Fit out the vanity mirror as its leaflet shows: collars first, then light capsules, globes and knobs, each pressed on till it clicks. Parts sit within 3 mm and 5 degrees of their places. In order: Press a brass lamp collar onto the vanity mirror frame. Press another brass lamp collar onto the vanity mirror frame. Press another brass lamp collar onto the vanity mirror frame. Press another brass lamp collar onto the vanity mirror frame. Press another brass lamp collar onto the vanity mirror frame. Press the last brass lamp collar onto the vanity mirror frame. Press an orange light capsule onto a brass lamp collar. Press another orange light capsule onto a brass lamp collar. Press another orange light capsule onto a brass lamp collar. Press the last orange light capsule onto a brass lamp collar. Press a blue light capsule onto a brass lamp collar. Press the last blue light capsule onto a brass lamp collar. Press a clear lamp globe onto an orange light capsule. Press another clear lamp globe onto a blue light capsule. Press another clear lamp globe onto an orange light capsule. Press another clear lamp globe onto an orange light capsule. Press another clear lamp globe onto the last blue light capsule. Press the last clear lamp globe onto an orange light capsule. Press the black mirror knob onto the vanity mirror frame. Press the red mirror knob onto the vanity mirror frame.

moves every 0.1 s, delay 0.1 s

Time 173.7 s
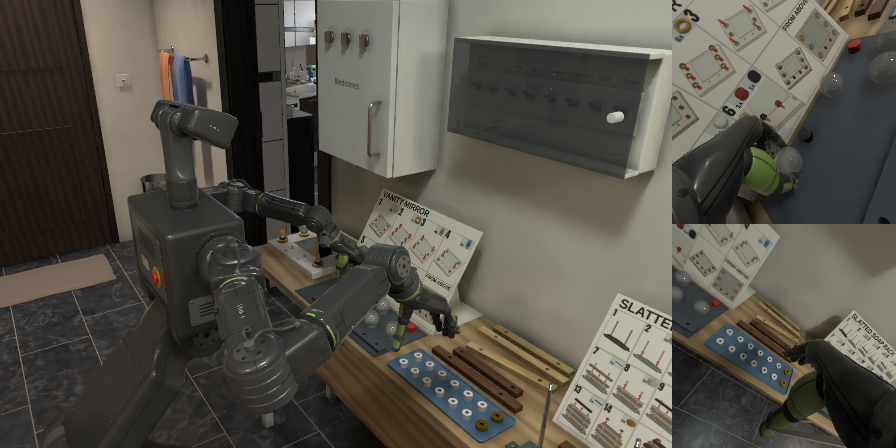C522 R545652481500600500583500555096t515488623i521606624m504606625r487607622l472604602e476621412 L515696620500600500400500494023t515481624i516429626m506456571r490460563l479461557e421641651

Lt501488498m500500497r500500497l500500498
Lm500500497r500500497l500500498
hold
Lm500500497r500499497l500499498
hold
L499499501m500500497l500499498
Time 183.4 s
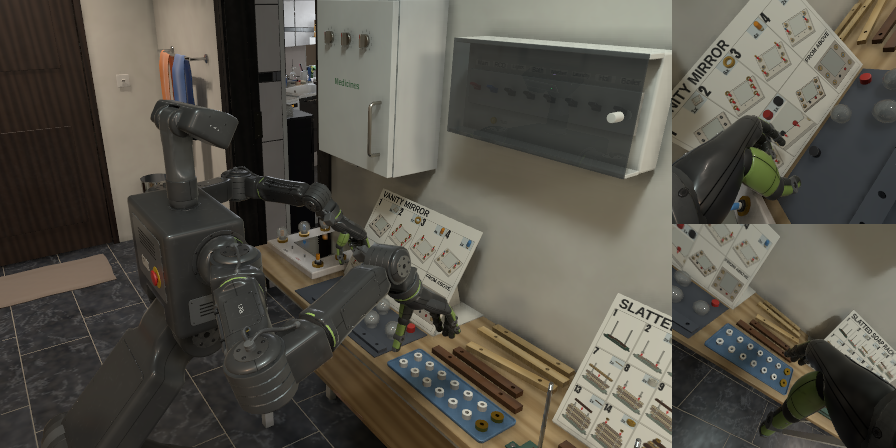C522 R545652481500600500583500555096t515488623i521606624m504606625r487607622l472604602e476621412 L519676611500600500402500481033t515486624i515420625m507457575r490460566l479461559e430632649

L530501459e542500473
L530504458500499499500e540500470
L526511463500498499500
L520519471
L513522481500499499500
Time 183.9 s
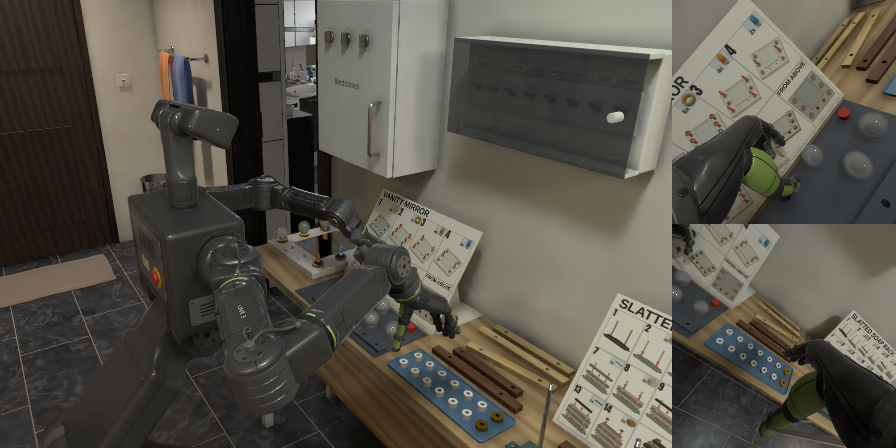C522 R545652481500600500583500555096t515488623i521606624m504606625r487607622l472604602e476621412 L534681590499600500403499478033t515486624i515419625m507457575r490460566l479461559e450634634

L505519491
L500513498
L499505500
hold
hold
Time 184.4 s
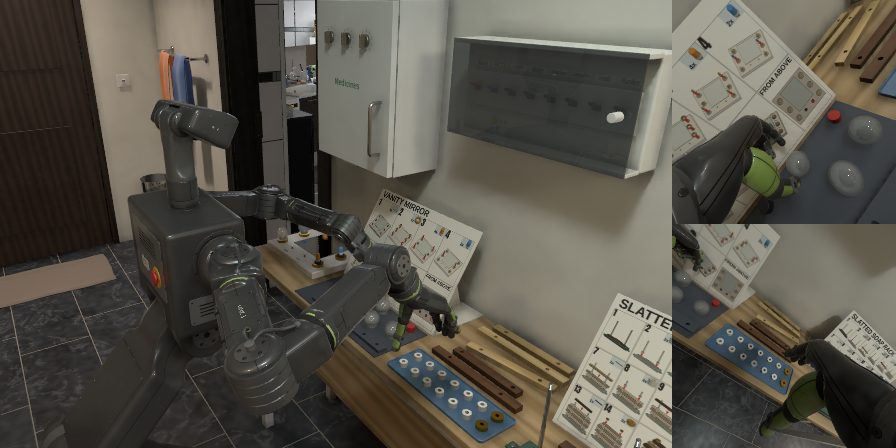C522 R545652481500600500583500556096t515488623i521606624m504606625r487607622l472604602e476621412 L536687588500600500403500477033t515486624i515420625m507457575r490460566l479461559e451638631

hold
hold
L498498501
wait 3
L499507501
L499515501
